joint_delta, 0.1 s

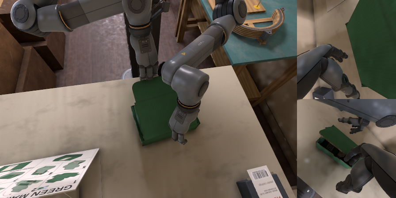R joints 34 49 -54 141 40 -101 74, 389 -70 1037, -32 -4 -95, 94 11 -32, 63, tips 17 7 124, 27 86 125, 6 86 125, -16 87 121. L joints 47 14 -49 76 31 -87 -7, 604 32 946, -4 54 -84, -53 70 48, 93, tips 17 8 123, 29 -102 125, 6 -102 125, -18 -102 121. Torso joints 771. Base. Camera 776 -147 1520, -45 10 -89, 20 98 1

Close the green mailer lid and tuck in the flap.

R499500501498502502499501t500500500i500500500m500502499r500500500 L563434493348560522526499t500500500i500500500m500500500r500499500
